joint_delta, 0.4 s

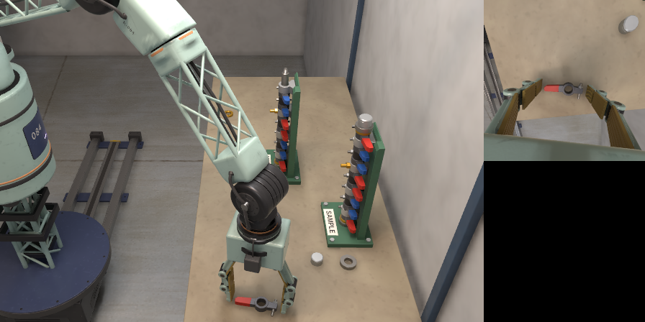R joints 33 65 79 0 36 71, 800 -506 27, 0 0 -100, 97 -25 0, 117. Torso joints 159. Base. Camera 777 -1170 977, -1 78 -63, 100 1 -1

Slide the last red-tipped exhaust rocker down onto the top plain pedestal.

R500502500500498500475 B500500500
